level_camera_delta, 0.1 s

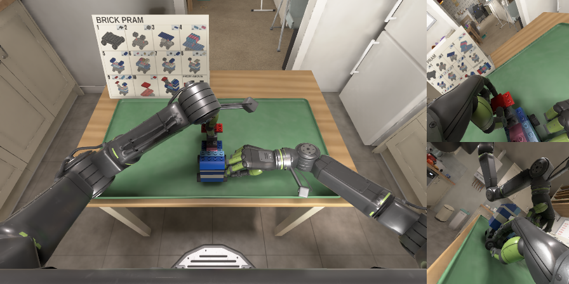R 53 561 275, -70 71 -1, -71 -70 -1, 12, tips 15 33 125, 23 60 125, 6 60 126, -10 40 66, -21 39 59. L -6 465 381, 3 100 0, 1 0 -100, 16, tips 17 -25 106, 17 -68 108, 6 -45 63, -10 -43 56, -22 -41 51. Base. Head 0 55. Camera 594, 0 82 57, 100 0 0

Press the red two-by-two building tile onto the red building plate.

R501503500500500499496t500500499i499493498r500500500l500500500 L501501499500500500485t500497499i500505498m500500500r500501500l501501501 B500500500 E501500
